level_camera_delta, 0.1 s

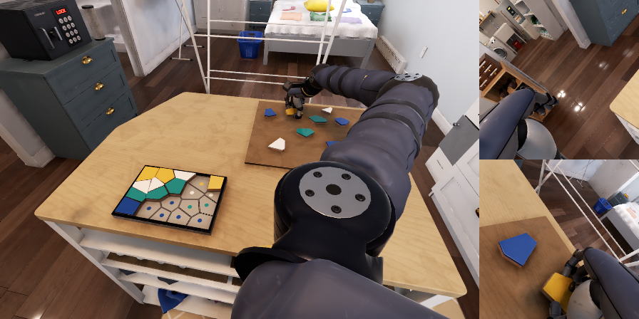R 206 491 763, 0 100 -1, -28 1 96, 24, tips 16 19 107, 16 74 108, 6 44 67, -9 40 59, -21 40 54. L -486 265 196, -1 100 0, 88 1 -48, 96, tips 15 12 123, 21 -106 124, 4 -106 125, -13 -107 122, -28 -104 102. Base. Head -61 44. Camera 497, 0 70 72, 100 0 0

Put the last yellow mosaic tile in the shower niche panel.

R500496500500500500485t500508498i501492498m500500497r500501498l500500499 B500500500 E500500
